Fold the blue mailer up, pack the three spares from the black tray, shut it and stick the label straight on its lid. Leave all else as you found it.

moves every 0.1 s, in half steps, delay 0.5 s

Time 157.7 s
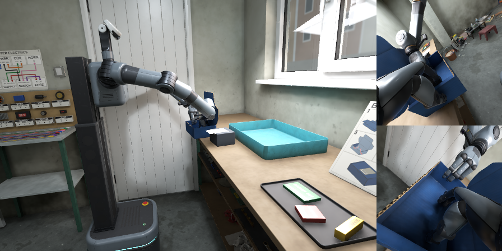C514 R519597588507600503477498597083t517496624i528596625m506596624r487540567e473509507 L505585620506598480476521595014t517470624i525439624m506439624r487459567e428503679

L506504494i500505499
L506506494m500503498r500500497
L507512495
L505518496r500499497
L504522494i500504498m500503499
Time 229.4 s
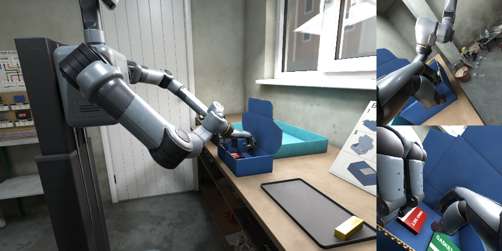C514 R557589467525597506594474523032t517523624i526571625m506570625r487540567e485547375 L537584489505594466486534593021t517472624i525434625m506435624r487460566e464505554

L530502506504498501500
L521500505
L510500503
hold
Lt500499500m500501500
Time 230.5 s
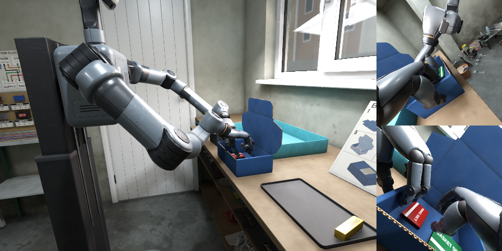C514 R554589467525597507593474525032t517523624i526571625m506570625r487540567e485546373 L544585491505595469484531594019t517471624i525435624m506436624r487460566e468505550

Lt500500499i500504500m500499499
Lt501496499i500500499m500503499
Lt502485495i500506497m500510496r500500499
Lt503474489i499511495m500514494r500500497
Lt504469486i499514495m500516493
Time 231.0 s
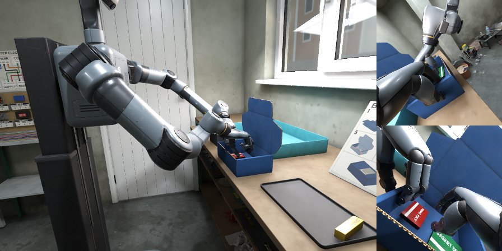C514 R554589467525597507593474525032t517523624i526571625m506570625r487540567e485546373 L544585490505595469484531594008t516465624i525440625m506441625r487460566e468505550

Lm500516492r500500497
R491500499 L491500499500498500500t504472487i499514495r500500497
R480500497 L480498497
R473500495 L473498495r500500497
R473498495 L470498494
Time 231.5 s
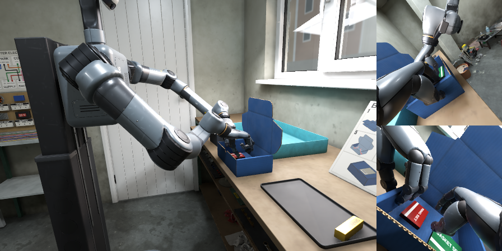C514 R554589467525597507593474525032t517523624i526571625m506570625r487540567e485546373 L544585491505595469484531594004t516462623i525441624m506441625r487460564e468505550

R480500497 L479498495i499514494r500500497
hold
hold
R500500500 L500500500r500499499
hold
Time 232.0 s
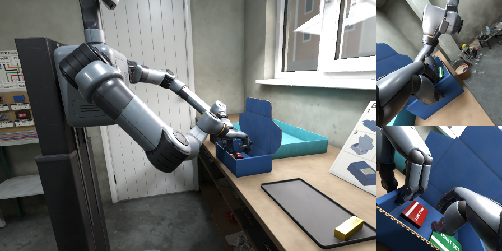C514 R549589466525596507593474525032t517523624i526571625m506570625r487540567e483548371 L539585490505595470483531594004t516462623i525441624m506442625r487460560e465504553

hold
R497498499 L497498499r500499499
hold
hold
R500502494499502504500t500499500i500501500m500501499
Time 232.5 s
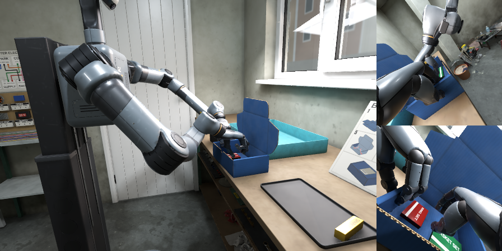C514 R548589466525597507593474525032t517523624i526571625m506570625r487540567e482548370 L538585490505595470484531594004t516462623i525441624m506442625r487459558e464504554

R497502486499506509500t500498500i500503500m500503499
R496500484498508511500t500493500i501507500m500507500
R498500484497506510500t500498500i500502500m500503500
R499500485499506509500t500494500i501506500m500506500
R498500484499508509500t500498500i500501500m500502500
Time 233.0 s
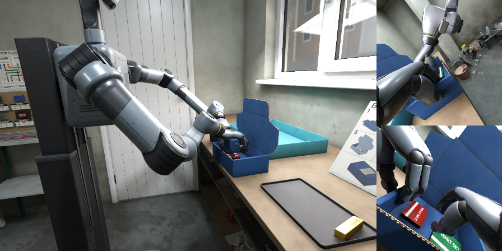C514 R548589465524597506594475524032t517522624i526571625m506570625r487540567e482548370 L538585489505595470483531594004t517462623i525441624m506442625r487458557e464504554

R498500484497508510500t500493500i501507500m500507500
R497502486498506511500t500498500i500501500m500501500
R497500486498506511500t500494500i501506500m500506500e506494498
R498500484497508510500t500498500i500502500m500501500e507494495
R500500483499508509500t500493500i501507500m500507500
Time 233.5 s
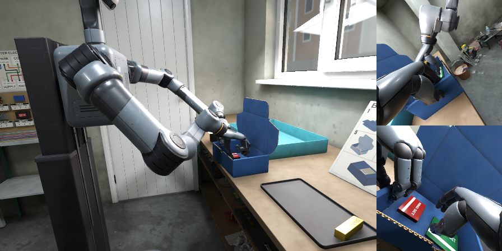C514 R547589460515599504597485517045t517516624i526577625m506578624r487540567e482548370 L538585489505595470483531594004t516462623i525441624m506442625r487458557e464504554

R499500485499506509500t500498500i500501500m500502500
R499500485497506510500t500493500i501506500m500507500
R497500486497506510500i500505500m500505500
R499500492t500495500
R499500496
